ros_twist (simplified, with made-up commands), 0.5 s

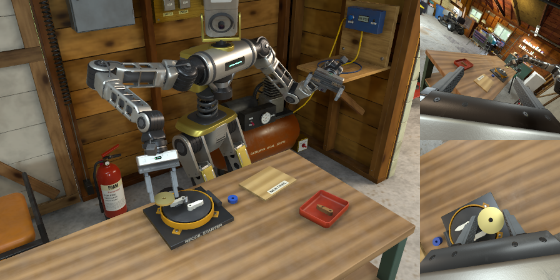R 343 -585 117, 43 -24 -87, -48 -88 1, 57. L 431 108 236, 28 -96 -7, -90 -29 32, 110. Base. Camera 1015 -1079 745, -61 62 -49, 73 69 -4

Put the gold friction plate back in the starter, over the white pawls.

right_twist: {linear: {x: 0.025, y: 0.121, z: -0.028}, angular: {x: 0.01, y: 0.01, z: 0.14}}
right_gripper: {position: 0.051}
left_twist: {linear: {x: 0.000, y: 0.000, z: 0.000}, angular: {x: 0.00, y: 0.00, z: 0.00}}
left_gripper: {position: 0.110}
cmd_vel: {linear: {x: 0.000, y: 0.000}, angular: {z: 0.000}}
